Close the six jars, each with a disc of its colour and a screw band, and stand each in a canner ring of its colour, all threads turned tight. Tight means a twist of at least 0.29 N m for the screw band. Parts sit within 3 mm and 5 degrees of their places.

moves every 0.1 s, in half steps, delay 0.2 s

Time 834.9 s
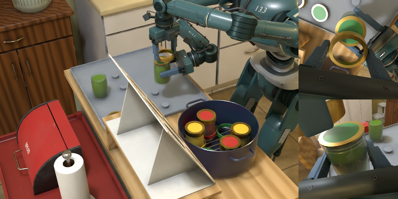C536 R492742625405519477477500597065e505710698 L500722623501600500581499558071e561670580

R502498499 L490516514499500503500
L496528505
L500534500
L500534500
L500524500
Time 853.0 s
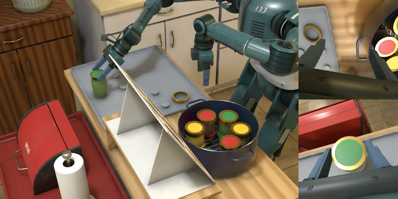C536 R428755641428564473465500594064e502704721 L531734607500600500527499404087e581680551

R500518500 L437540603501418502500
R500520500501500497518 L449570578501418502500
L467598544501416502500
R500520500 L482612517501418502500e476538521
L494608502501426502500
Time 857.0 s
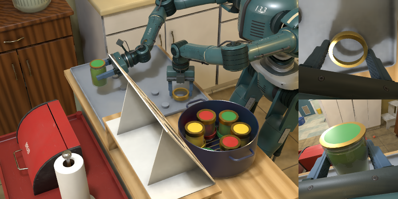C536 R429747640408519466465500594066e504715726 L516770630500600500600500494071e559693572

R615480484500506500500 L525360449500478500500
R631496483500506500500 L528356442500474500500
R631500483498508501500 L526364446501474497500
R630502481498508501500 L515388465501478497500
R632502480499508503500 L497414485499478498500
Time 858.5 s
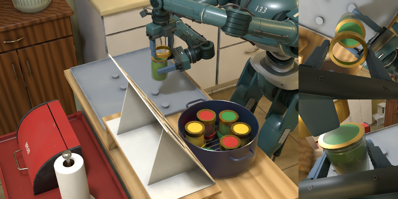C536 R490741631405519476476500597066e505722709 L498722629501600500581499559071e558670585

L498500501
L494500509
L490500514
L488502518499500503500
L488508518
L492516513
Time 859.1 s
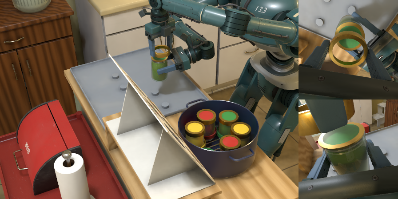C536 R490741631405519476476500597066e505722709 L496723631501600500581499559071e557671588

L496526505
L500532500
L502532499
L500524500
L498516501500502500500
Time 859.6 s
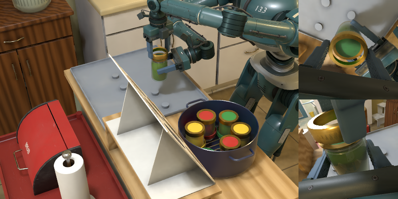C536 R490741631405519476476500597066e505722709 L495728633500600500581500559071e556673589

R500500500500498500500 L498508501499508498500
R501498497500492500500 L500506500500522500500
R502496496500480500500 L501504502500550500500
R502496496500468500500 L501504502500580500500
R502496496500460500500 L501504502497600499500
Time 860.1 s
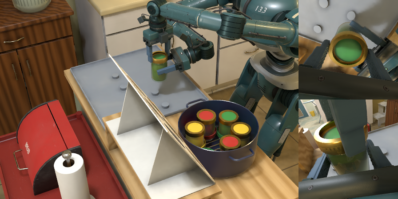C536 R490742631406519473472500596066e505721712 L495731633500600500587500550071e555675588

R502496496500458500500 L501504502497610499500
R503496493500456500500 L503504501499616498500
R503498493500454500500 L502504499499618498500
R504498495500454500500 L503504501496618498500
R503496498498456501500 L503504501496618498500
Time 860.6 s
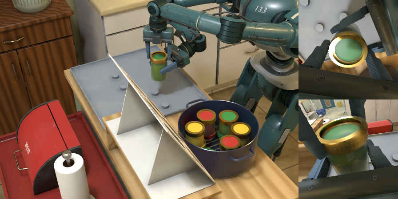C536 R490741629422520440439500579066e505714732 L495731633499600501592501461071e555678587

R503496498498456501500 L503502501496618498500
R504496495500456500500 L503504501498620497500
R504496495500456500500 L503504501498618497500
R504496495500454500500 L503504501498618497500
R504494495500456500500 L503504501499616498500
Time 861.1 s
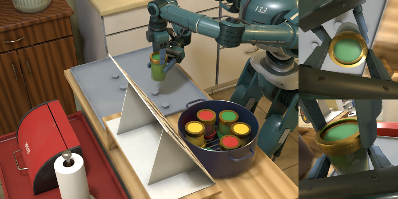C536 R492741629453519414412500548066e509710748 L495732633499600500511500401071e554681587

R504494495500456500500 L503504501499616498500
R504494495500456500500 L503504501498618497500
R505494497500454500500 L502504503498620497500
R503496498500456500500 L502506503499618498500
R502496496499456498500 L502506503499618498500
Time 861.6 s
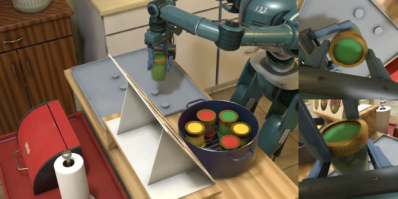C536 R493742628491519402400499509066e513717754 L495732633500600500420500440071e554684586

R504494495501456497500 L504504502499618498500
R502492496501456497500 L504504502499618498500
R502492496499458496500 L502504503499618498500
R501492497499458496500 L502504503499618498500
R501490497499458496500 L503502505501618497500
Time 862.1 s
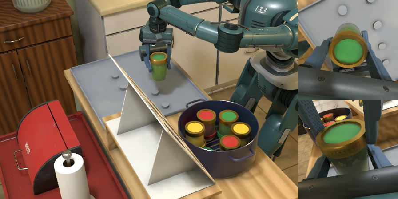C536 R495742629532521407406498467066e511723744 L494732633499600499408499539071e553686586

R501490497499456498500 L505502504501620497500
R499492496499456498500 L505504504501620497500
R499492496501458497500 L505506504499614496500
R498492497501464497500 L506504505499602496500
R498492497501470497500 L506504505499590496500
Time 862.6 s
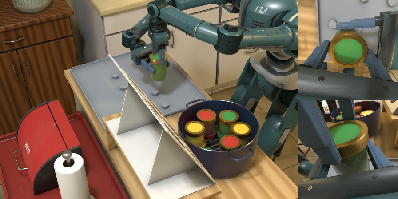C536 R497742630566520428427499432066e506722725 L494732633498600499489500599071e553687586

R498492497501478497500 L508504504501570497500
R497492495501486497500 L509504506501548497500
R499492496501490497500 L506504508501530497500
hold
hold
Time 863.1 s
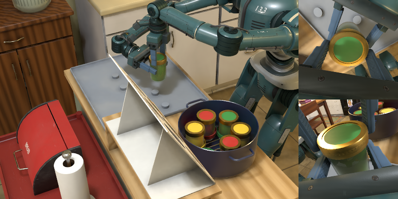C536 R496742631580520444443500418066e505721713 L494732632499600499547501588072e553688586

R503492491499498498500
hold
hold
R503494491499498498522 L504502509502504499500
L504500509502502499500
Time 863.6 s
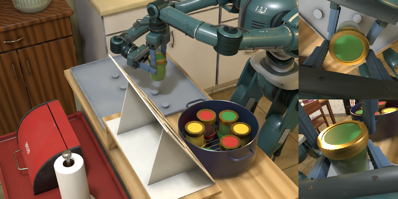C536 R496742631581520445444500417066e505721713 L494732632499600499549501587071e553688586

L503500508502500499500
L503496501503496501500
L508490494501488502500
L521482488500476500500
L537470480500454500500
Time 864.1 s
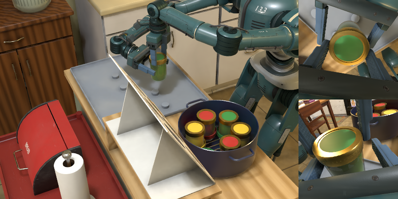C536 R496741630582519446445500417088e505720711 L495733633500600500548500588071e553688585

L548462474501436502500
L542460476503424501500
L529466485502420499500
L515476490502418499500
L510488483500418500500
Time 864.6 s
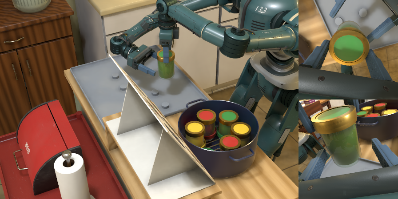C536 R497741630582519446445500417088e505720711 L504725628499600500499500600071e558683576

L514494457500418500500
L521496428501418502500e538490445
L529498398501420502500e554492427
L537498377500418500500
L541498368502418499500
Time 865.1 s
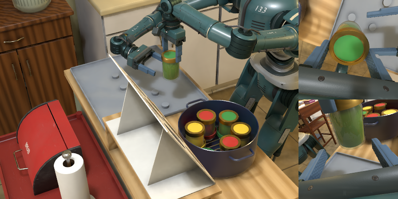C536 R497741630582519446445500417088e505720711 L508723617499600500432500573071e566681565

L540498364500418500500
L539498366500420500500
L539496366500420500500
L540496364500418500500
L540496364500420500500e572502463
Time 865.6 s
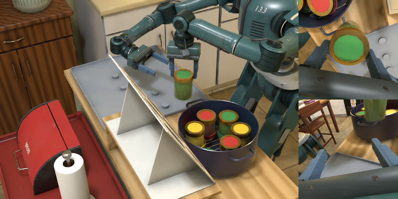C536 R497741630582519446445500417088e505720711 L518723582500600500400500508071e586683546

L539498362500418500500e569502470
L538498368500420500500e559506477
L532498388498428501500e545504484
L526496410498436501500
L516496443500456500500
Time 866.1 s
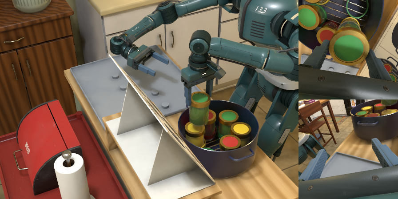C536 R497741630582519446445500417088e505720711 L528723546500600501421500439071e602685539

L509498470500476500500
L502498492
hold
L500496500499500498500
hold
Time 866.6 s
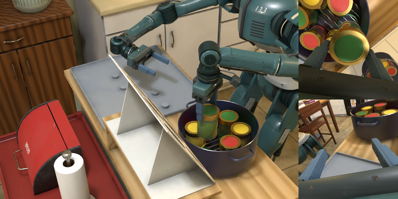C536 R497741630582519446445500417088e505720711 L531723535499600500441500419071e604685538

L501498502500500500500
hold
hold
hold
L499506503
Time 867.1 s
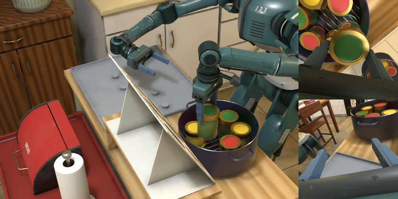C536 R497741630582519446445500417088e505720711 L531723535500600500441500419071e604685538

L499520503
L499540503501500497500
L498556501
L498568501
L500570500
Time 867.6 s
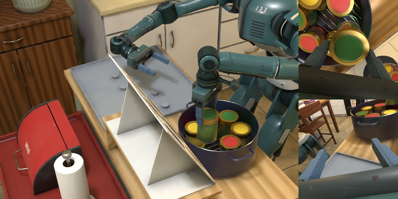C536 R497741630582519446445500417088e505720711 L530731536501600500441501419071e604688537

L500568500
L500564500
L500556500
L500546500
L500536500
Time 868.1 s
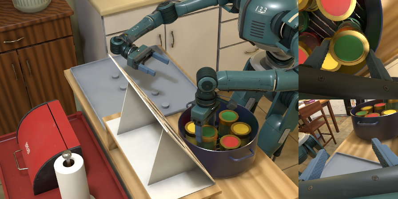C536 R497741630582519446445500417088e505720711 L530749536501600500441501419071e605695537

L500528500
L500518500
L500510500
hold
L498504501500500500510
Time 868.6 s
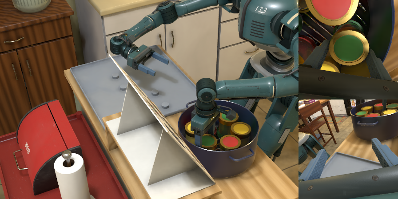C536 R497741630582519446445500417088e505720711 L530756536501600501442501419071e605697536

L498502501500500500507
L500500500
hold
L499498498
L499486498
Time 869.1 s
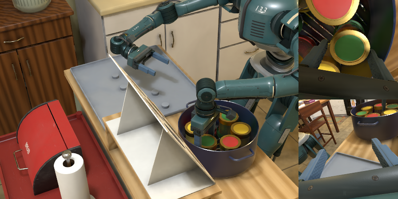C536 R497741630582519446445500417088e505720711 L530756536501600500442501419078e605698536

L499466498
L499436498e501468502
L501414502e499462503
L501400502
L500404500
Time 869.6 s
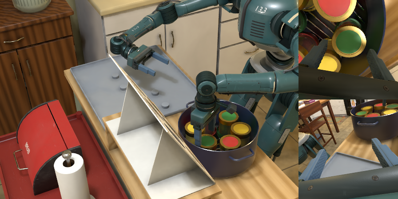C536 R497741630582519446445500417088e505720711 L530745536501600500442501419078e605692537

L500424500
L501452502
L500478500
hold
hold
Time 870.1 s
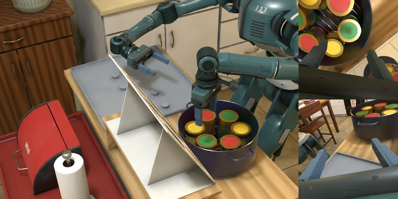C536 R497741630582519446445500417088e505720711 L530728536501600500441501419078e604687538

hold
hold
hold
L500502500
hold
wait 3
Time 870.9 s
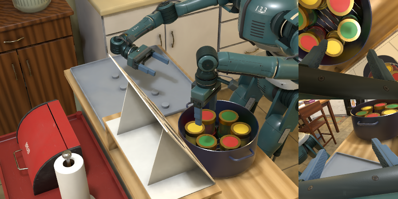C536 R497741630582519446445500417088e505720711 L530728536501600500441501419078e604687538

hold
hold
hold
hold
hold
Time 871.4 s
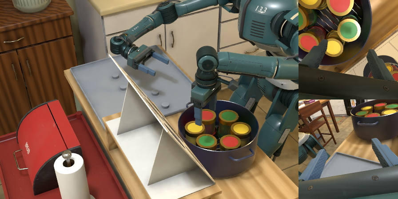C536 R497741630582519446445500417088e505720711 L530728536501600500441501419078e604687538

hold
hold
hold
hold
hold
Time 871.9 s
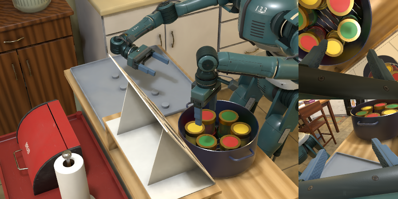C536 R497741630582519446445500417088e505720711 L530728536501600500441501419078e604687538

done
